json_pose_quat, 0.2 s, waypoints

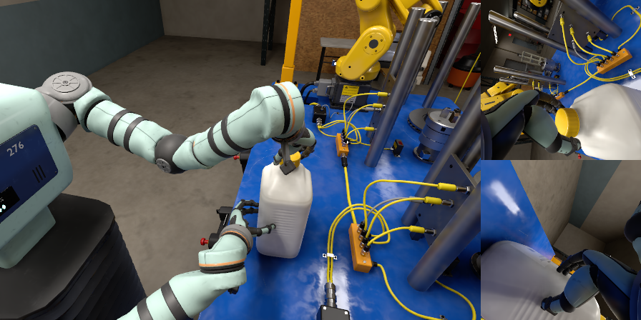R 553 142 1033, 67 66 -34, -70 71 -1, 50, tips 13 7 105, 18 68 105, 4 73 105. L 595 208 1169, -27 32 -91, -77 -64 0, 51, tips 13 -7 104, 20 -70 105, 3 -70 106. Camera 581 -273 1521, -16 78 -61, 98 21 2
{"right": {"position": [0.553, 0.142, 1.033], "rotation": [0.532, -0.314, 0.756, 0.216], "gripper": 0.050, "thumb": [0.013, 0.007, 0.105], "index": [0.018, 0.068, 0.105], "middle": [0.004, 0.073, 0.105]}, "left": {"position": [0.595, 0.208, 1.169], "rotation": [0.091, -0.884, 0.415, 0.195], "gripper": 0.051, "thumb": [0.013, -0.007, 0.104], "index": [0.020, -0.070, 0.105], "middle": [0.003, -0.070, 0.106]}}

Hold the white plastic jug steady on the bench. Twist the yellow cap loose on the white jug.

{"right": {"position": [0.553, 0.143, 1.033], "rotation": [0.532, -0.313, 0.757, 0.214], "gripper": 0.034, "thumb": [0.012, 0.014, 0.104], "index": [0.018, 0.067, 0.105], "middle": [0.004, 0.070, 0.105]}, "left": {"position": [0.593, 0.206, 1.168], "rotation": [0.090, -0.884, 0.416, 0.195], "gripper": 0.065, "thumb": [0.013, -0.001, 0.104], "index": [0.018, -0.078, 0.105], "middle": [0.003, -0.078, 0.105]}}
